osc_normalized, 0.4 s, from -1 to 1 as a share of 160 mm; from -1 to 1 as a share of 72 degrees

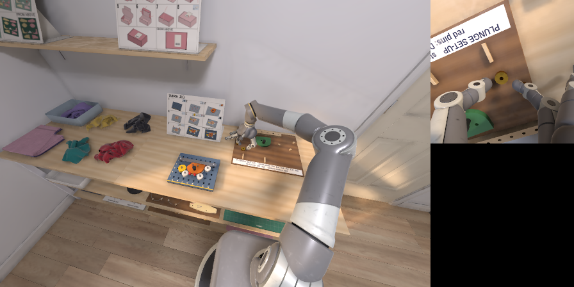R 699 126 56, 1 3 -100, 42 91 3, 38, tips 0 -32 176, 30 122 159, 0 29 178, -30 122 159. Base. Camera 18 174 759, 67 15 -72, 21 -98 0

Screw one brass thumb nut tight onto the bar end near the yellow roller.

[-0.009, 0.002, -0.043, 0.000, 0.000, 0.000, 0.51, 0.000, 0.000, 0.000, 0.000, 0.000, 0.000, 0.000, 0.000, 0.000, 0.000, 0.000, 0.000, 0.000, 0.000, 0.000]
